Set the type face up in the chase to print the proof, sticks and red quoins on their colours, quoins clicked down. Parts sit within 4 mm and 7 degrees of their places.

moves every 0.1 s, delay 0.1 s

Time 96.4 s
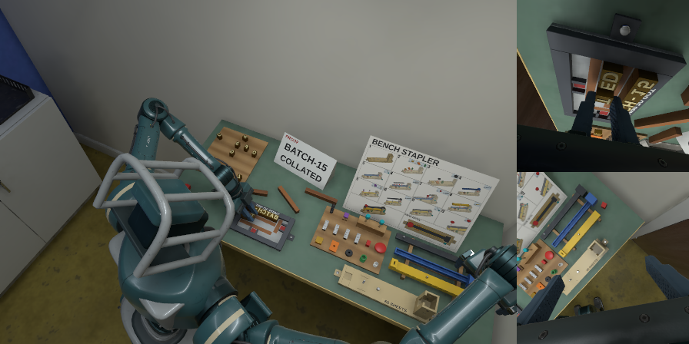C554 R631708320526595515548501412110e562692276 L500795411547585477544500590021e418712461

L499505501
hold
hold
hold
L500501500500500500510
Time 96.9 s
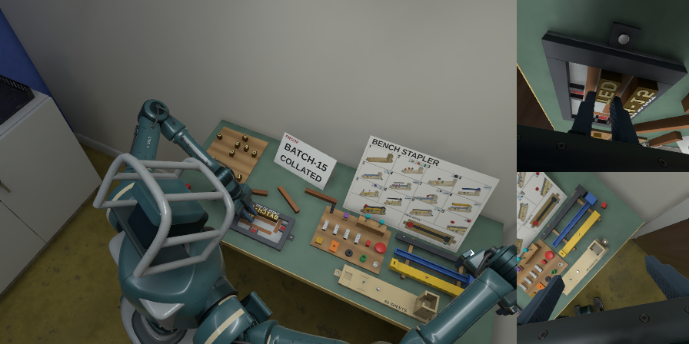C554 R631708320526595515548501412110e562692276 L499796411547585477544500590021e418713461

L500501500500500500506
hold
hold
L500496500
L500489501500499500500
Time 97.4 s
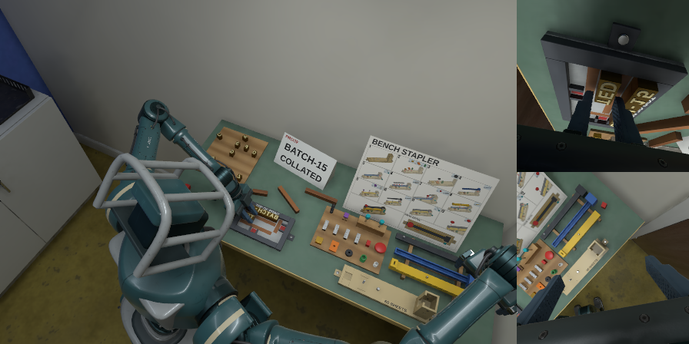C554 R631708320526595515548501412110e562692276 L499796411547585477544500590027e418713461

L499484506501493501500
L499483513501483503500
L498487523501470505507
L497494533501458507500
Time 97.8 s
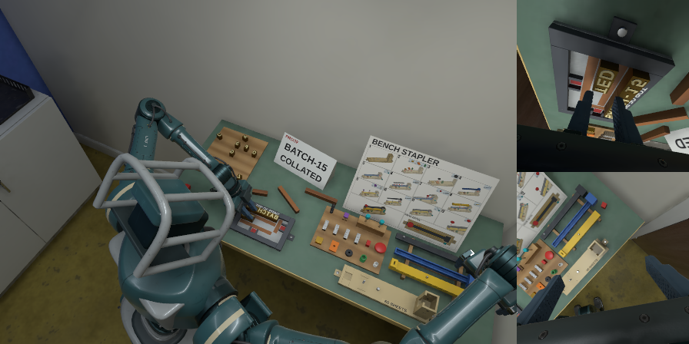C554 R631708320526595515548501412110e562692276 L499790415548587486529500596027e415711461

L496499540500450508500
L497500543498446508500e514499500
L497500544496444508500
L496500544495444508500
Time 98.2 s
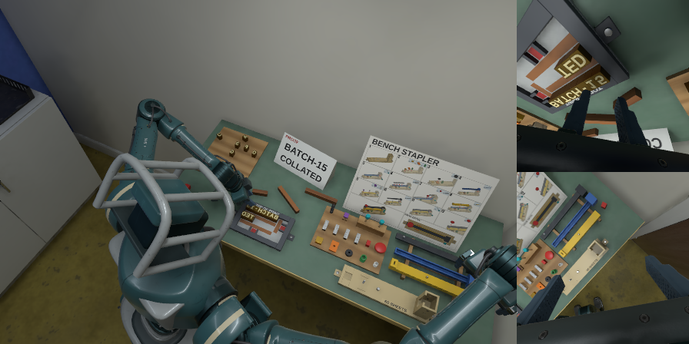C554 R631708320526595515548501412110e562692276 L498789429539591513468501595034e417711461

L496500543494445507500
L496500543493445505500
L496500543492445503500e511500499
L496499543491445501500e508500499
